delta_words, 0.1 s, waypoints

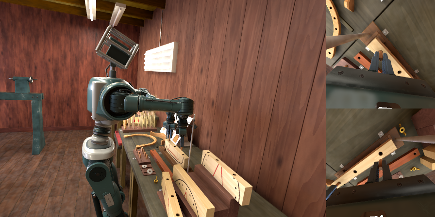R 170 463 1143, 8 100 0, -4 1 -100, 11. L 96 496 1375, 5 100 8, 83 0 -56, 11. Base. Camera 653, 2 19 98, 100 -8 0

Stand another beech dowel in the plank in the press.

R right 18 up 5 near 2 cw 1 close 11 L left 1 down 8 tipaway 0 close 11 B500500500
